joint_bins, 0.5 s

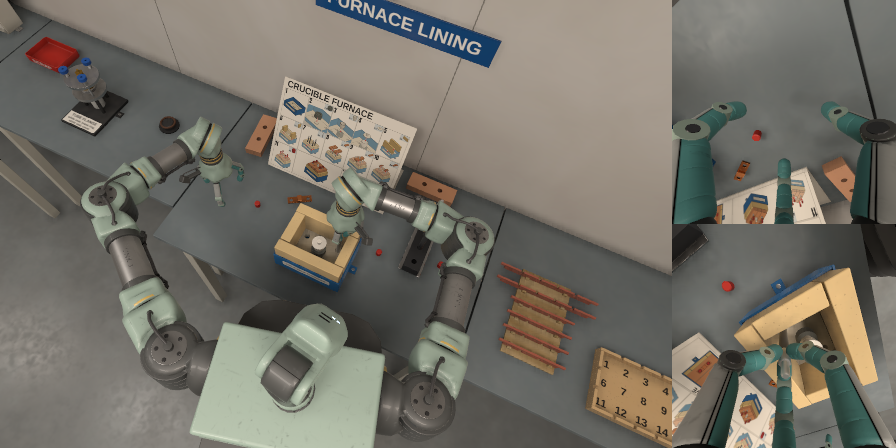R joints 83 18 -83 101 -134 116 119, 464 -18 929, 0 3 -100, -27 96 3, 7, tips 0 -11 145, 10 6 146, -11 7 146. L joints 84 48 -92 78 -123 99 75, 564 358 881, 1 0 -100, 25 97 0, 94, tips 0 55 147, 48 -28 147, -48 -27 147. Torso joints 358. Base. Camera -28 -37 1953, 45 3 -89, 19 -98 6

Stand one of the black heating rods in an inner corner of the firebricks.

128 128 128 128 128 128 128 24 128 106 140 155 143 148 102 143 148 128 128 128 128 128 128 128 170 128 128 128 128 128 128 128 128 128 128 128 128 128
